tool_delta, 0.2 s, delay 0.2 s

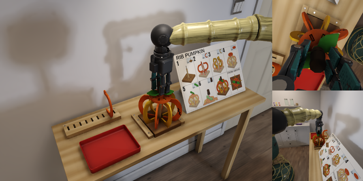R 90 523 763, 1 100 -1, 56 -1 -83, 41. Camera 730, -2 58 82, 100 3 0

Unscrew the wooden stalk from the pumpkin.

R501500500501500513500
